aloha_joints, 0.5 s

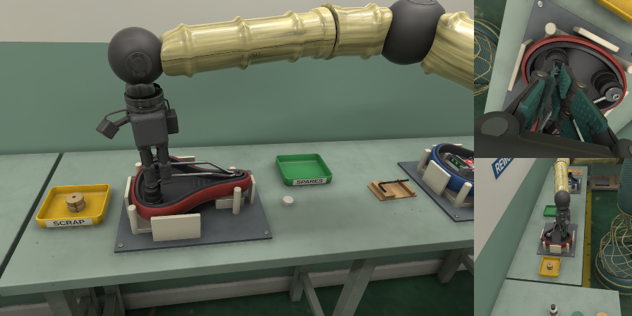R joints 97 -9 85 82 98 88 0, 609 362 123, -1 -5 -100, 100 -1 -1, 9. Torso joints 595. Camera 87 383 511, 78 -27 -56, -30 -95 5
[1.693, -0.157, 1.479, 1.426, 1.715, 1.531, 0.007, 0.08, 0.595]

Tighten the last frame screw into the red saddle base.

[1.704, -0.159, 1.466, 1.422, 1.786, 1.491, 0.999, 0.00, 0.594]
